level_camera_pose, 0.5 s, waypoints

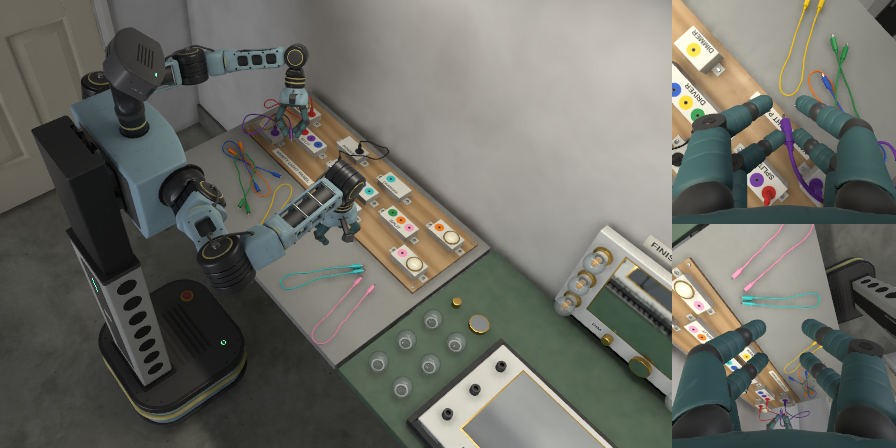R 80 1197 908, -4 99 13, -96 0 -28, 31, tips 19 -24 131, 19 24 131, -19 24 131, -19 -24 131. L -38 1318 1372, -2 87 -50, -100 0 5, 20, tips 19 18 131, 19 -18 131, -19 -6 128, -19 16 131. Base. Camera 1500, 6 79 61, 100 -7 0
R520799477496599513404500472031t500500500i500500500m500500500r500500500 L491829593498587450400500505020t500500500i500500500m500500500r500500500 B500500500

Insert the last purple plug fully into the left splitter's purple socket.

Ri500501500 L501829614501600502406500534020m500514492r500482493
